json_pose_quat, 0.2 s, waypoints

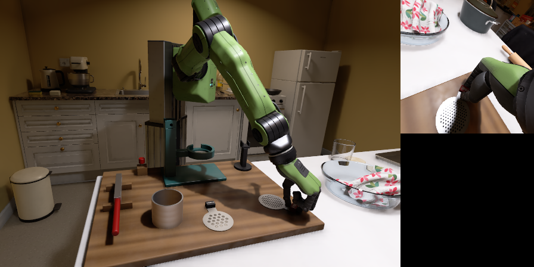R 542 -476 36, -7 14 -99, 97 -24 -10, 7, tips 15 27 124, 16 56 126, 6 43 74, -10 40 66. Base. Camera 492 -1059 383, -35 89 -29, 93 38 4
{"arm": {"position": [0.542, -0.476, 0.036], "rotation": [0.078, -0.786, -0.613, -0.016], "gripper": 0.007, "thumb": [0.015, 0.027, 0.124], "index": [0.016, 0.056, 0.126], "middle": [0.006, 0.043, 0.074], "ring": [-0.010, 0.040, 0.066]}, "base": [0.000, 0.000, 0.000]}

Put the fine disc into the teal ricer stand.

{"arm": {"gripper": 0.000, "thumb": [0.016, 0.041, 0.120], "index": [0.018, 0.046, 0.121], "middle": [0.006, 0.043, 0.071], "ring": [-0.010, 0.040, 0.063]}}
